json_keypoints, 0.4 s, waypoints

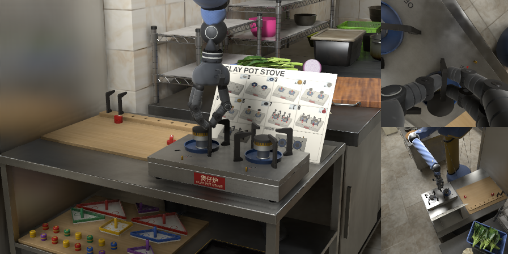R 342 -893 958, -3 7 -100, -31 95 7, 3, tips 0 -14 176, 15 11 178, -15 11 178. Base. Camera -1323 -910 1450, 96 4 -29, 4 -100 -2
{"arm": {"points": [345.9, -901.0, 1077.4, 345.7, -903.7, 956.9, 338.6, -882.3, 958.6], "thumb": [0.0, -14.0, 175.9], "index": [15.2, 11.3, 177.9], "middle": [-15.2, 11.0, 177.9]}, "base": [0.0, 0.0, 0.000]}

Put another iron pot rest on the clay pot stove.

{"arm": {"points": [345.4, -900.6, 1067.2, 344.8, -902.2, 946.8, 338.6, -883.3, 948.2], "thumb": [0.0, -0.4, 170.1], "index": [15.2, 0.2, 173.8], "middle": [-15.2, -0.1, 173.9]}, "base": [0.0, 0.1, 0.000]}
